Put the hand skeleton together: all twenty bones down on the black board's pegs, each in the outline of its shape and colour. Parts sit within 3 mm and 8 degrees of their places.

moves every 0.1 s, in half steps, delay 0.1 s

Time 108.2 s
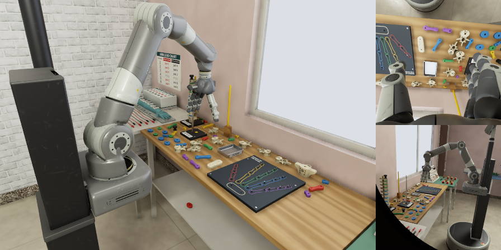C522 R518596536500600500444500583152t500408676i530590678m500590678r470590678e469493457

hold
Ri500503499r500503499
Ri500513494r500513494
Ri500520490r500520490
Ri500528483r500528483
Ri500522485r500522485
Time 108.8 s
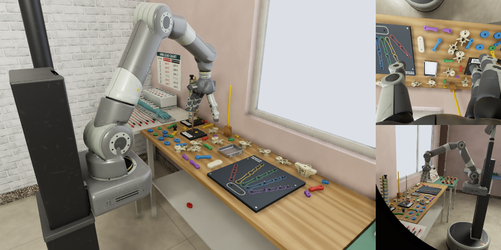C522 R518596536500600500444500583152t500408676i530605671m500590678r470605671e469493457

Ri500512491r500512491
Ri500506495r500506495
Ri500503497r500503497
Rt500501500m500499500
R500498500t500509500i500502498m500491500r500502498
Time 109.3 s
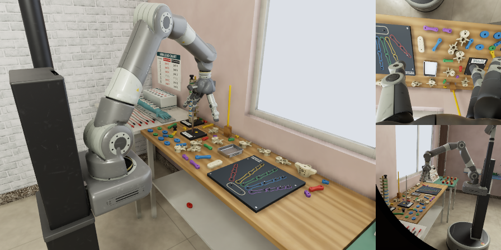C522 R518596536500600500444500583152t500407676i530622659m500590678r470622659e469493457

R500496500t500512500m500488500
R499494497500504500500t500511499m500489499
R498494495500510500500t500509499m500490499
R494502489500526500500t500508500m500489500
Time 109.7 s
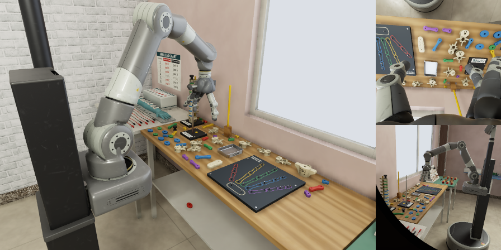C522 R517595536500600500447500585132t500421676i530622660m500575678r470622660e469493456

R489512480502548501500t500507500m500488500
R484530472502566501500t500507500m500488500
R480550464502578501500t500507500m500488500
R479572463502582501500t500507500m500488500
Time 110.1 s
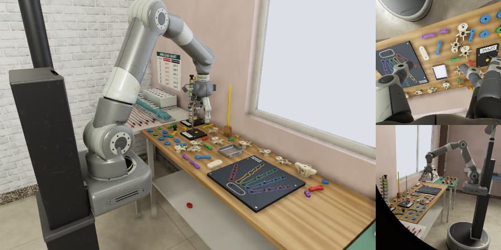C522 R514601530500600501491499600109t500429676i530622660m500561678r470622660e465491454

R477590462502584501500t500508499m500488500
R477604460501584498500t500509500m500488500
R477612460501584498500t500509500m500488500
R477612462503582499500t500510500m500488500
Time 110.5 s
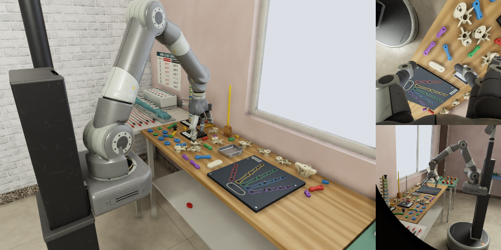C522 R510620523501600501545498589089t500436676i530622660m500548678r470622660e464491456

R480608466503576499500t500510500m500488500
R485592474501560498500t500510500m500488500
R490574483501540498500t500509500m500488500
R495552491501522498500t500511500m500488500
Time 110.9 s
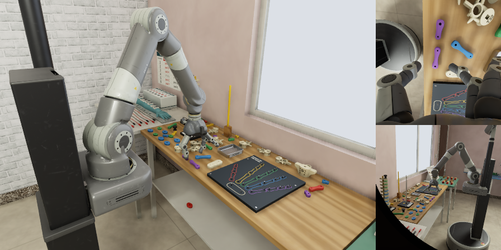C522 R506644516503600501585497553061t500448676i530622660m500532678r470622660e466497467

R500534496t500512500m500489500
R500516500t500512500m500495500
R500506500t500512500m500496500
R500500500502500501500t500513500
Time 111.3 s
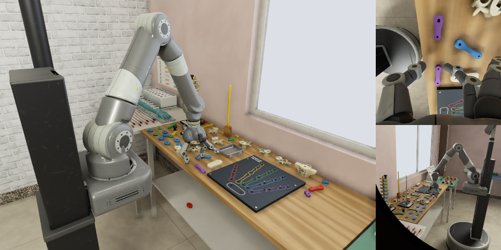C522 R505649515503600501587497550039t500461676i530622660m500523678r470622660e467500470

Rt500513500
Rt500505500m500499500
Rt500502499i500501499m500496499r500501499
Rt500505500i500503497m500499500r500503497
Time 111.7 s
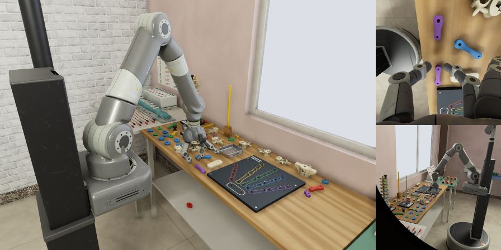C522 R505649516503600502587497549027t500471676i530622660m500521678r470622660e467499470

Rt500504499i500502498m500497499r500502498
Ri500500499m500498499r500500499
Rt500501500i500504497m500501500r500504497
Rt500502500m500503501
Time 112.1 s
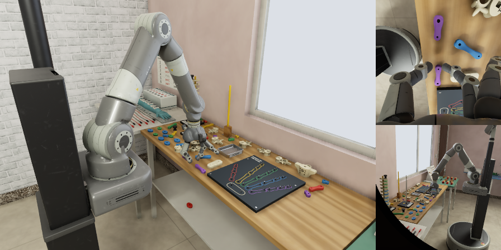C522 R505649515503600502587497549021t500474675i530619662m500519677r470619662e467499470

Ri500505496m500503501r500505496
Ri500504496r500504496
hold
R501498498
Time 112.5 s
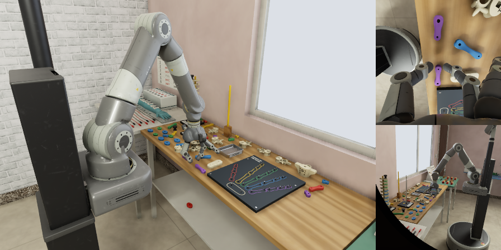C522 R505649516503600502587497549022t500476675i530624658m500521678r470624658e467499470

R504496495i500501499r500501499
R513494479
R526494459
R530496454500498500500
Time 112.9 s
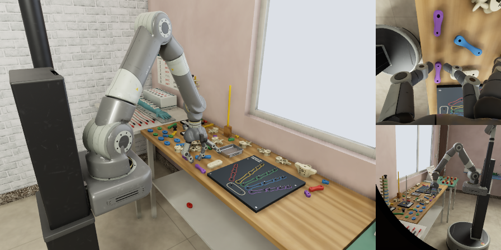C522 R508648511503600502587497549022t500476675i530625657m500521678r470625657e469498467

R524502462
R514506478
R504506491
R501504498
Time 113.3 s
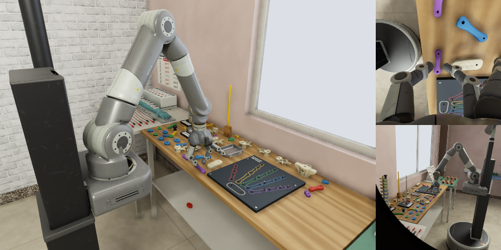C522 R512649505503600502586497550022t500476675i530625657m500521678r470625657e471498464

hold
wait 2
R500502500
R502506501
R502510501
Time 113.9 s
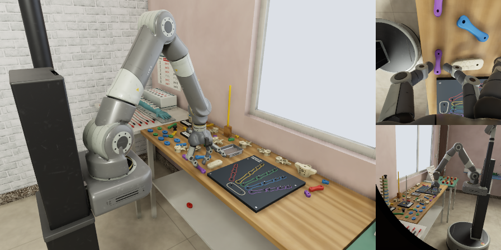C522 R512649505503600502586497550022t500476675i530625657m500521678r470625657e471498465

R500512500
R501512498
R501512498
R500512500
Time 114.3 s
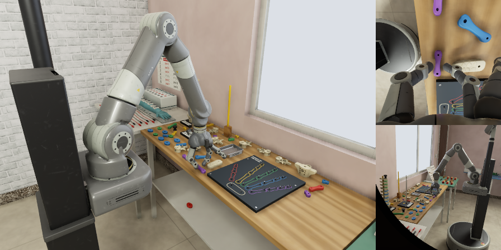C522 R512652505503600502586497550022t500476675i530625657m500521678r470625657e473500466

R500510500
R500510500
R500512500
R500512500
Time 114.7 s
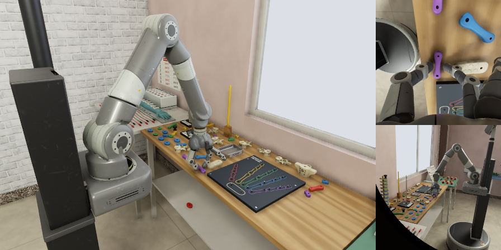C522 R512654505503600502586497550022t500476675i530625657m500521678r470625657e474501467

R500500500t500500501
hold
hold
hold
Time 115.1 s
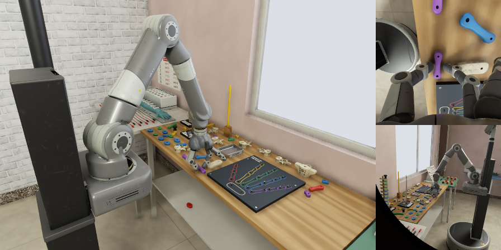C522 R512654506503600502586497550022t500477676i530625657m500521678r470625657e474501467

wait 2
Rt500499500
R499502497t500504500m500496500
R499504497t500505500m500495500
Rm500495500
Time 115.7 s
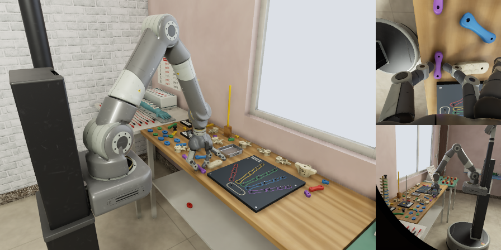C522 R512654505503600502586497550019t500478676i530625657m500520678r470625657e474501467

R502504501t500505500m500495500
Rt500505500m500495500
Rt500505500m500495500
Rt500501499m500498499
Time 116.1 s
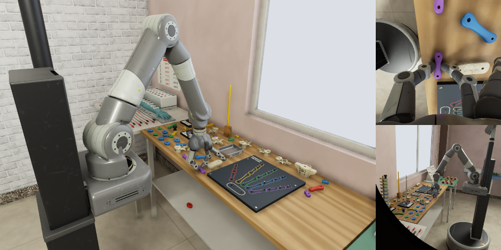C522 R512654505502600502586497550010t500482676i530625657m500515678r470625657e474501467

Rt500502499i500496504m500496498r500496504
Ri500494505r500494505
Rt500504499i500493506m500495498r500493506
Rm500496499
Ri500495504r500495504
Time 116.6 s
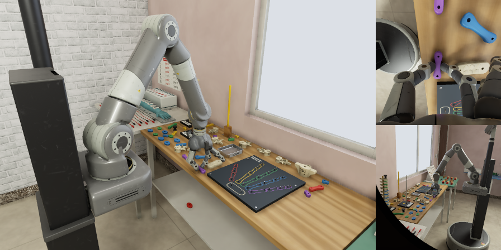C522 R512654505502600502586497550009t500481676i530619662m500514678r470619662e474501467

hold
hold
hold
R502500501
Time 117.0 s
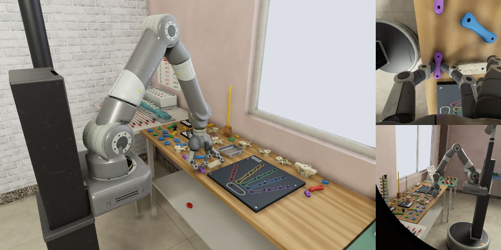C522 R512654505502600502586497550009t500482676i530615665m500514678r470615665e474501467

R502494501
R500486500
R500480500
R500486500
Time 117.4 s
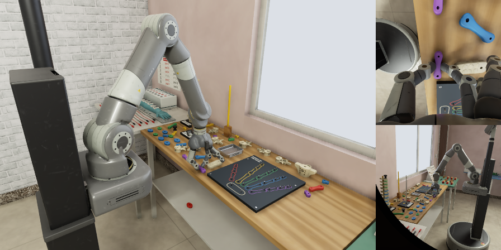C522 R512652505503600502586497550009t500482676i530615665m500514678r470615665e472499466

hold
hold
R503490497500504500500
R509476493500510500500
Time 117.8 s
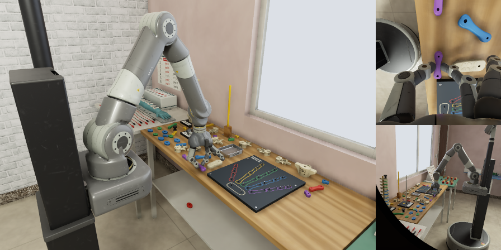C522 R512651505503600502587497550009t500482676i530615665m500514678r470615665e472499465

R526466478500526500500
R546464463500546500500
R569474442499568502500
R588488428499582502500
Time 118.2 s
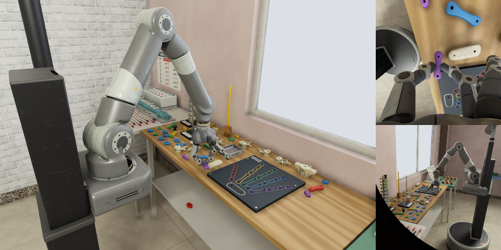C522 R519644499503600501597497526009t500482676i530615665m500514678r470615665e471496461

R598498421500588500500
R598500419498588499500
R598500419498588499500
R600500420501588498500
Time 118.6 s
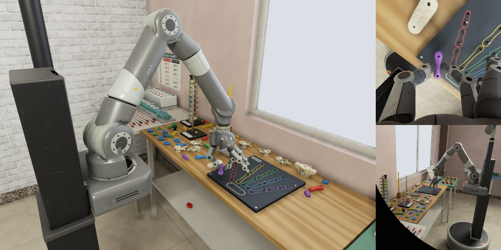C522 R540643482502600498591497460009t500482676i530615665m500514678r470615665e479500461

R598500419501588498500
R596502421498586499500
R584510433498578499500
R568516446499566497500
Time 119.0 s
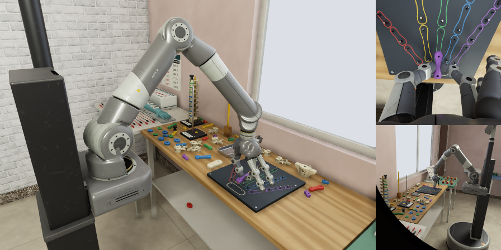C522 R562644465501600497546497411009t500482676i530615665m500514678r470615665e490509463

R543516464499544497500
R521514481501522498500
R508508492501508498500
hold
